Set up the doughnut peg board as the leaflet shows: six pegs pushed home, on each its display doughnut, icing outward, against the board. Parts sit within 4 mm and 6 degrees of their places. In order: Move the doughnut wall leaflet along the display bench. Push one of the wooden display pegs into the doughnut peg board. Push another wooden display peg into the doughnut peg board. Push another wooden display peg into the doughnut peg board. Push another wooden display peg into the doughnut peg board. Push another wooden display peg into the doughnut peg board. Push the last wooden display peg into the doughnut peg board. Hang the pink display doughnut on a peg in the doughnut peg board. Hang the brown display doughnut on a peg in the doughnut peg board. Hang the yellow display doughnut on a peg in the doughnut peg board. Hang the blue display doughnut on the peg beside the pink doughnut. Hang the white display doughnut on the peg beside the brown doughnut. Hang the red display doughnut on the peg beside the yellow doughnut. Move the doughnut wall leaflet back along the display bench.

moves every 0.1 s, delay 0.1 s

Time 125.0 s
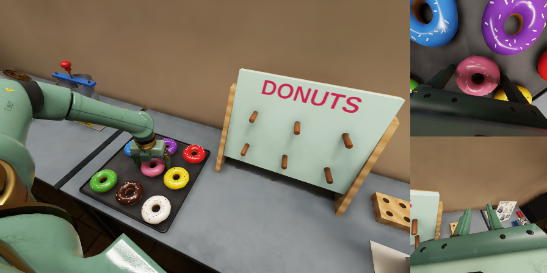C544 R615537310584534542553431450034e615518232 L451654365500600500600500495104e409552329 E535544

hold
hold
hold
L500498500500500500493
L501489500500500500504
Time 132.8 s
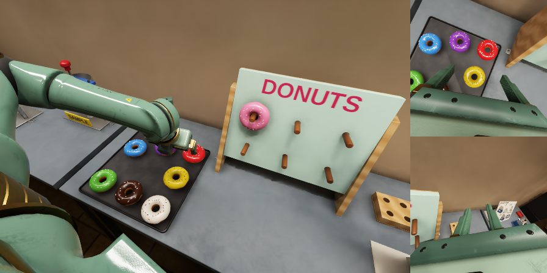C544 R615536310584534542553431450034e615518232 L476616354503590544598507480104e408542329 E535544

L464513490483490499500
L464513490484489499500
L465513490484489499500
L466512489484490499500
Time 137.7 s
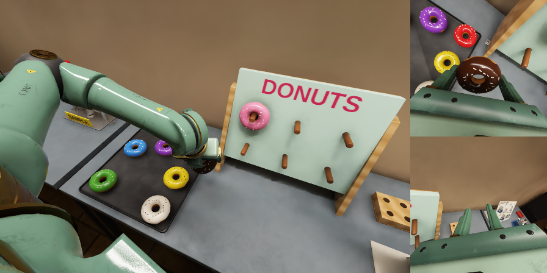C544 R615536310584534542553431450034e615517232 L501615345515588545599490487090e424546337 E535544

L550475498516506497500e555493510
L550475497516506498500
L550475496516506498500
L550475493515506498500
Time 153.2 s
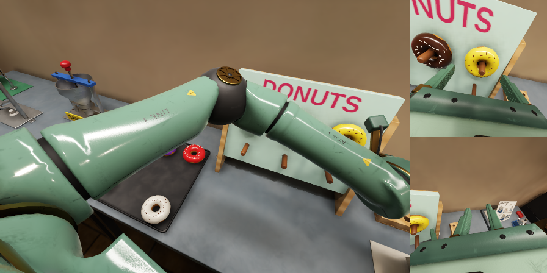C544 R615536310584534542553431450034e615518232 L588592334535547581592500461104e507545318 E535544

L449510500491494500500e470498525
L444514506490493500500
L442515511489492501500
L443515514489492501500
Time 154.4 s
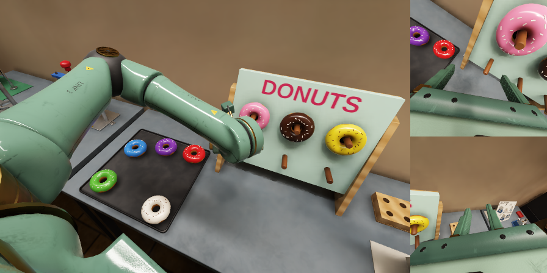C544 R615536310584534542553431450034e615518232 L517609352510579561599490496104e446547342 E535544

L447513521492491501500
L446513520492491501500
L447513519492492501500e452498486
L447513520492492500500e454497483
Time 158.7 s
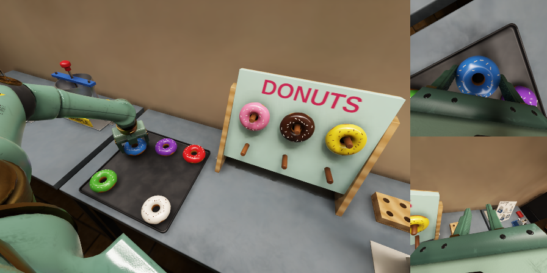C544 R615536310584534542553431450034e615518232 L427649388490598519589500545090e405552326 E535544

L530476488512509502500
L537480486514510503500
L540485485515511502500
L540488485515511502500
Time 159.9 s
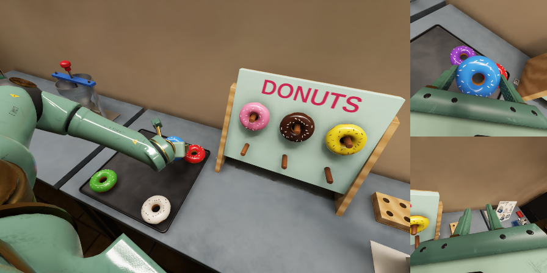C544 R615536310584534542553431450034e615518232 L473632370504566575600496499090e411556329 E535544

L539489480516511502500
L538488479516511502500e529519508
L538487479516511503500e531519506
L539486479516512503500e530521503
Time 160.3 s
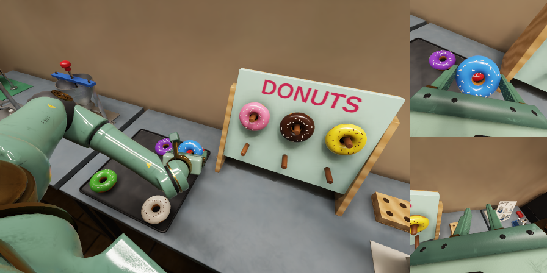C544 R615536310584534542553431450034e615518232 L490628362515548587598502482090e422565333 E535544

L540487479516511502500e526526498
L540487479516511502500
L542486480516511502500
L542487481516512502500
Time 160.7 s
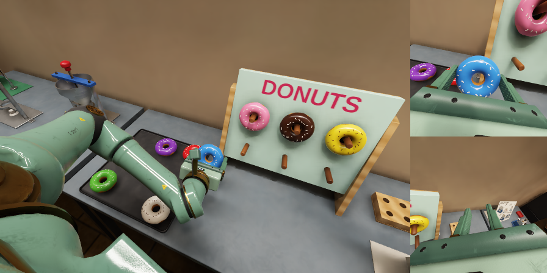C544 R615536310584534542553431450034e615518232 L509621352530525592593513466090e438577333 E535544

L540489485514510502500e533507501
L535491491512509502500e531501502
L528495499509506501500e524498502
L519499504505504501500
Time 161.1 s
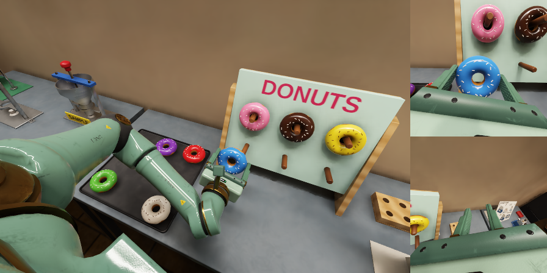C544 R615536310584534542553431450034e615518232 L524618347541509591588523458090e448579333 E535544

L510500504
L503500502
hold
hold
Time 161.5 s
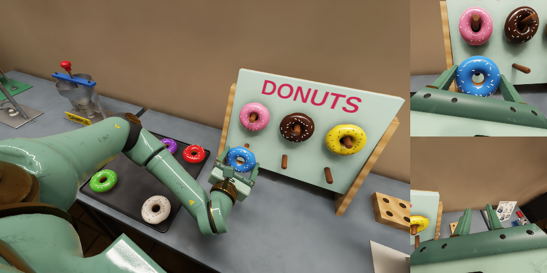C544 R615537310584534542553431450034e615518232 L529618349544506589586525456090e452578333 E535544

hold
L504502510
L509504520
L511506524
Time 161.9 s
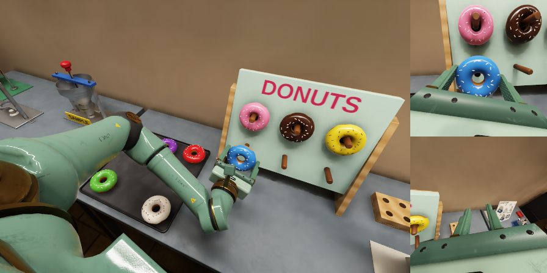C544 R615537310584534542553431450034e615518232 L531619353544506589586525456090e454577334 E535544

L510506522e511491504
L509506521
L508507519
L506506514
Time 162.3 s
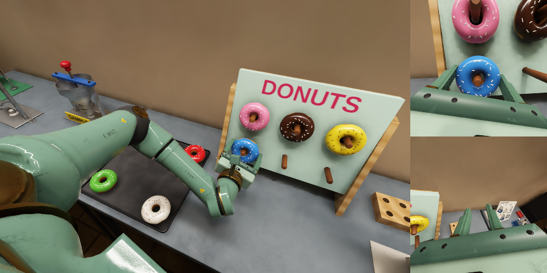C544 R615536310584534542553431450034e615518232 L535621361544506589586525456090e457574335 E535544

L504504509
L502502504
hold
hold
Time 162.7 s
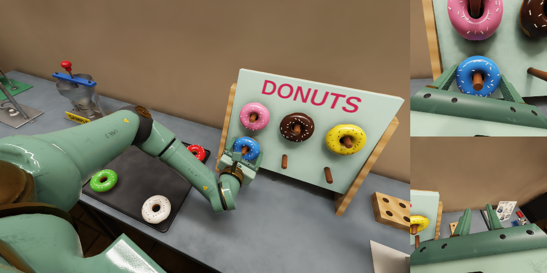C544 R615536310584534542553431450034e616518232 L536623365545506589586525455090e459574335 E535544

hold
L500500502
L499499500500500500514
hold
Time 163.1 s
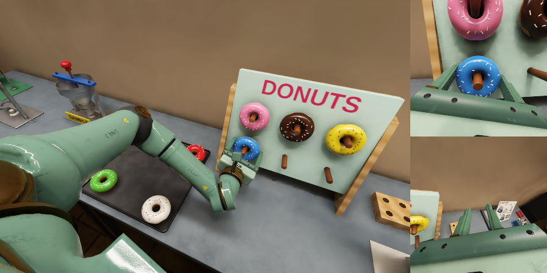C544 R615536310584534542553431450034e615518232 L536623364545506589586525455092e459574335 E535544

L499499498
hold
L498498496
L494496488
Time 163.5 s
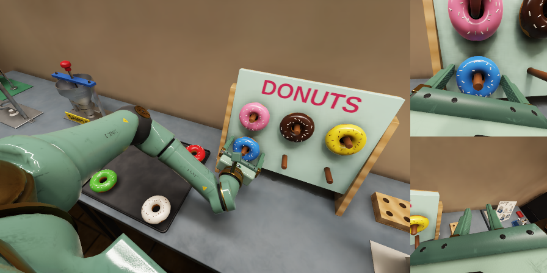C544 R615536310584534542553431450034e615518232 L536622364545506589586525455104e459574335 E535544

L489494478
L484493471498499500500
L480493470496498500500
L476498476491496500500e480506497
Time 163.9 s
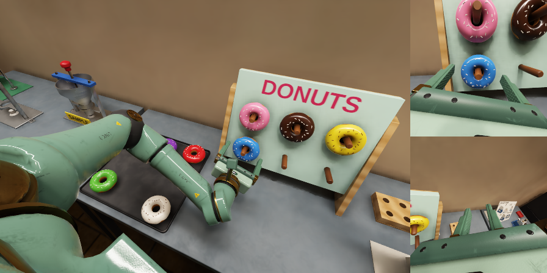C544 R615536310584534542553431450034e615518232 L531620354544508589586524455104e454577334 E535544

L473502483486494500500e478502498
L472505488483493500500e477500499
L472507491482492501500e477499499
L475508494482492501500e479497499
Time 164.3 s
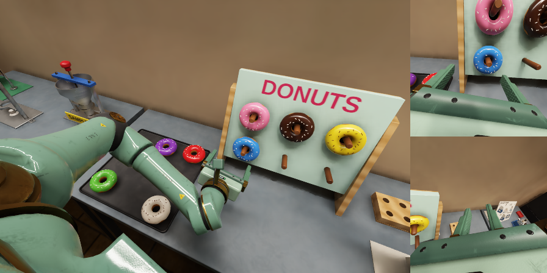C544 R615536310584534542553431450034e615518232 L519621347536527589590515459104e444578333 E535544

L476508495482492501500e480494499
L476508496482493501500e480492500
L477509497482493501500e480490501
L478509498483492501500e482489501
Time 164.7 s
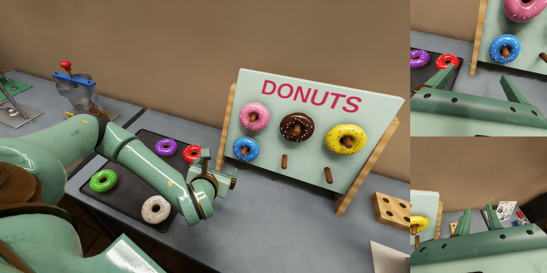C544 R615536310584534542553431450034e615518232 L508625345525554581594506467104e433574333 E535544

L479508498483492501500
L479507497482493501500
L478507497482493501500
L478505496482492501500
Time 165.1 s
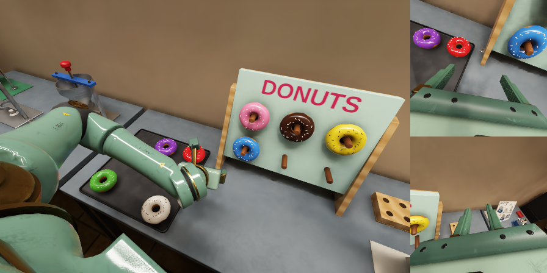C544 R615536310584534542553431450034e615518232 L500628344517571569597500475104e427570333 E535544

L477504495482492501500
L477503493482493501500
L477502492482493501500
L476501491482493501500
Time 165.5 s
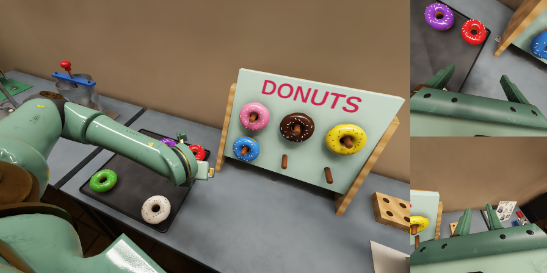C544 R615536310584534542553431450034e615518232 L490630341510587549599496487104e419564331 E535544

L475500490482492500500
L474499489482492500500
L474499488482493501500
L474500487482493501500
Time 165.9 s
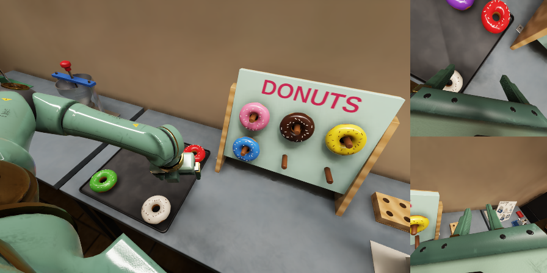C544 R615536310584534542553431450034e615518232 L480630337506597526600494500104e409557328 E535544

L473500487482493501500
L472501486482493501500
L472503485482492500500
L474506484483493500500
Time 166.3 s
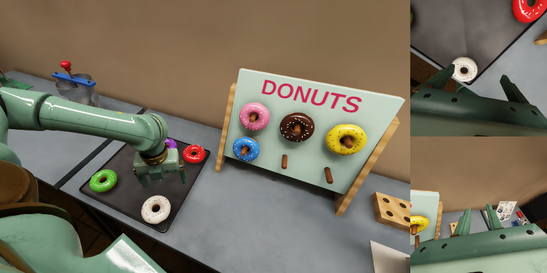C544 R615536310584534542553431450034e615518232 L468630331504600500599496512104e400552322 E535544

L478508485486494500500
L484511488489496501500
L490512492493497501500
L495509495
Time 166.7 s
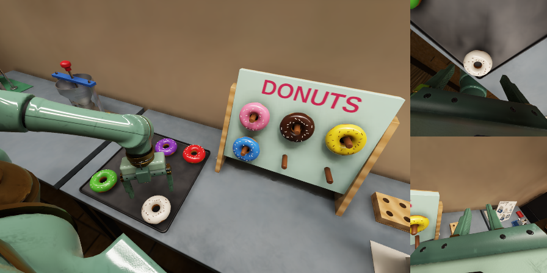C544 R615536310584534542553431450034e615518232 L460635325504598481598500521104e395550318 E535544

L498505498
hold
hold
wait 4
L501500500
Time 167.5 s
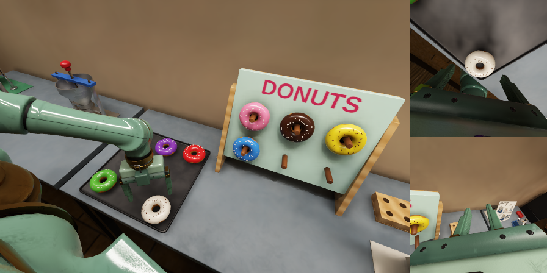C544 R615536310584534542553431450034e615518232 L459636325504598480598500521104e395550318 E535544

hold
hold
hold
L502511497499500500500
L505523495
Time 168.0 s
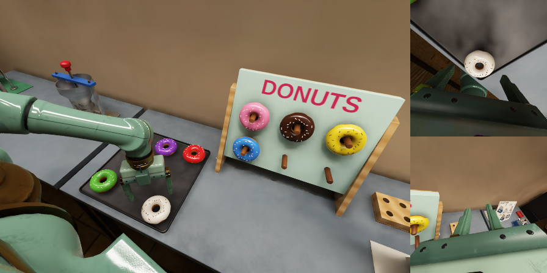C544 R615536310584534542553431450034e615518232 L460637325504598480598500521104e396551318 E535544

L505528493
L503527494
L501524494
L500520495e508507505
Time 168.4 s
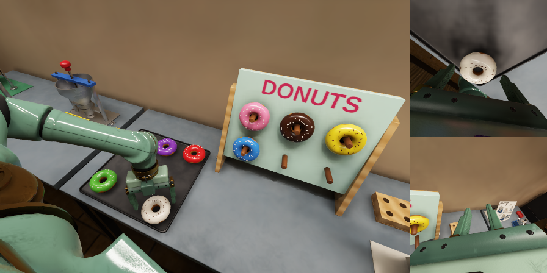C544 R615536310584534542553431450034e615518232 L461647323504598479598500521104e399555320 E535544

L500511497
L501503499
hold
L500500500500500500479
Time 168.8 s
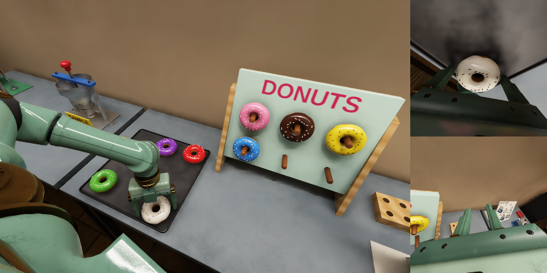C544 R615536310584534542553431450034e615518232 L461653321504598479598500521104e401557322 E535544

hold
hold
hold
L500498500500500500493
L500489500500501500504
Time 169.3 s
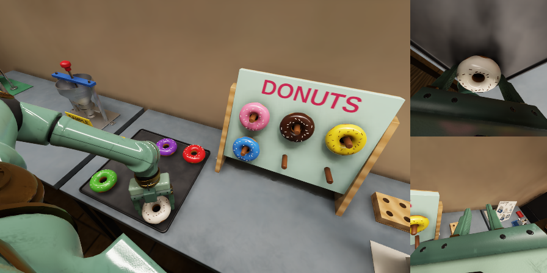C544 R615536310584534542553431450034e615518232 L461653321504598479598500521089e401557322 E535544

L503480500501501500500
L512475501505503500500
L523476503509505500500
L533480505513507500500
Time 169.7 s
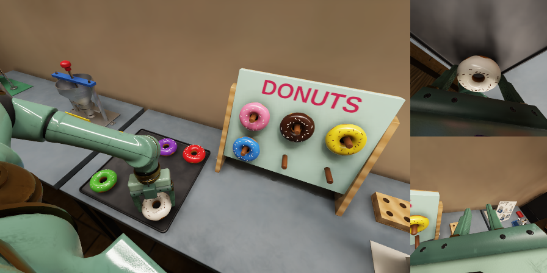C544 R615536310584534542553431450034e616518232 L464646322504598482598500519089e400555322 E535544

L540483506516509500500
L542486506517509500500
L542488506517509500500
L541491505517510500500
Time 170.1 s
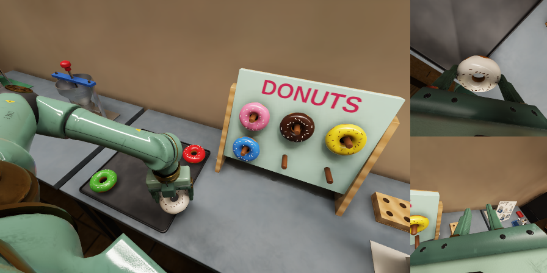C544 R615536310584534542553431450034e615518232 L479638324502600503600497507089e410559328 E535544

L540492505518510500500
L539492504518509500500
L540491504517509500500e549509511
L540490503517509500500
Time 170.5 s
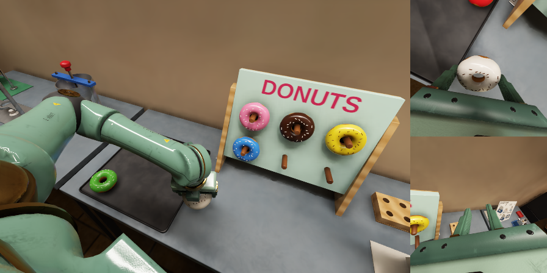C544 R615536310584534542553431450034e615518232 L497635327504596528600498492089e429565335 E535544

L539490502517510500500
L538489501517510500500
L538487501517509500500
L538486500517509500500
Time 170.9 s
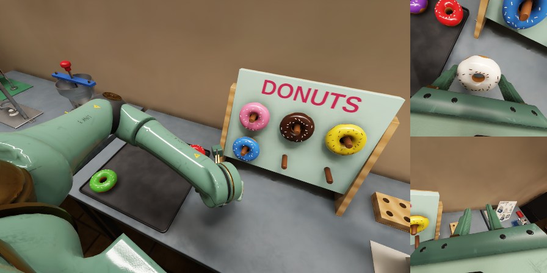C544 R615536310584534542553431450034e615518232 L513631328509586550597503478089e448569337 E535544

L538485499517509500500
L539485500517509500500
L540484501517510500500e539499492
L541484502517510500500e537496491
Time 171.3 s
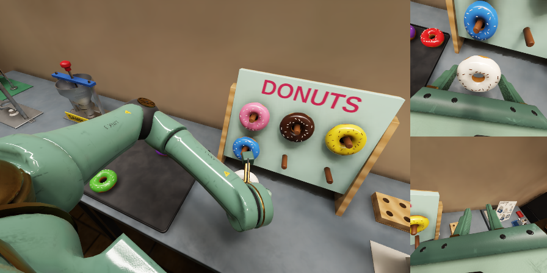C544 R615536310584534542553431450034e615518232 L530625328516571568594511467089e466571335 E535544

L542484503517510500500e535496489
L541487506515509500500e530494490
L538490509514508500500e526492491
L528494512510505500500e518491495
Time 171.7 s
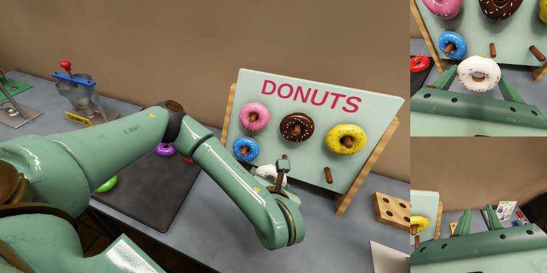C544 R615536310584534542553431450034e615518232 L548619330526553581588521458089e481569331 E535544

L518498512505503500500
L509500509
L502500504500501500500
hold
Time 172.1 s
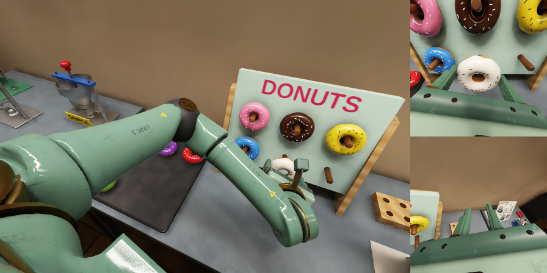C544 R615536310584534542553431450034e615518232 L557617335530545584586525456089e487566329 E535544

hold
hold
hold
L503503506
L507506514500499500500
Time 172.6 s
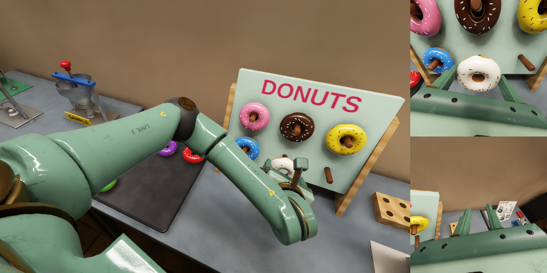C544 R615536310584534542553431450034e615518232 L557618335531545584586525455089e487566329 E535544

L509507518
L508506519
L508505518e503493500
L507505518e504493500
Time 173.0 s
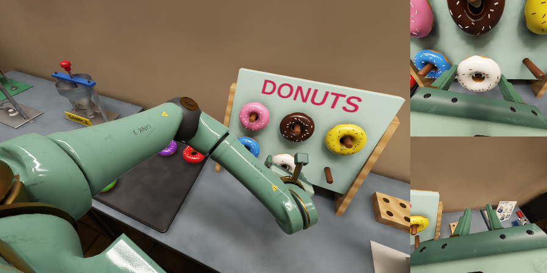C544 R615536310584534542553431450034e615518232 L561621342530545584586525456089e488565329 E535544

L507505516
L506505514
L505504511
L503503507
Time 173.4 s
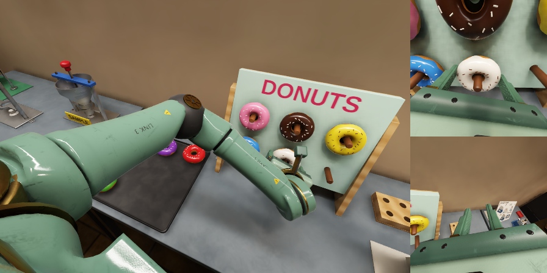C544 R615536310584534542553431450034e615518232 L564623350530545584586525456089e489563328 E535544

L501501504
hold
hold
L500500502
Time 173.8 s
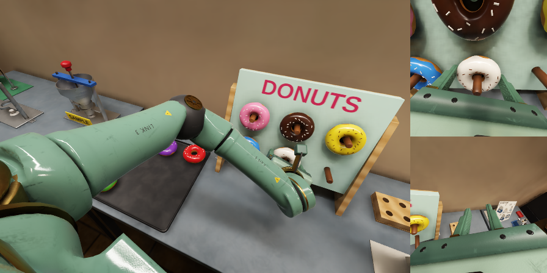C544 R615536310584534542553431450034e615518232 L564624351530545584586525456089e490564329 E535544

L500500500
hold
L500500500500500500515
L500499500
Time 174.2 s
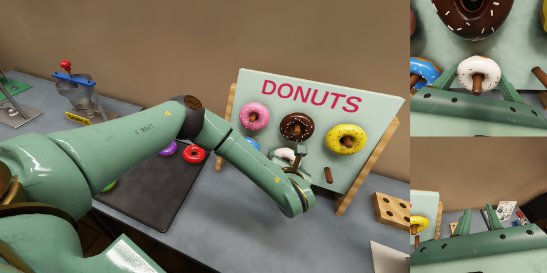C544 R615536310584534542553431450034e615518232 L564624350530545584586525456089e490564328 E535544

L499499499
L499499498
L498499496
L494496487
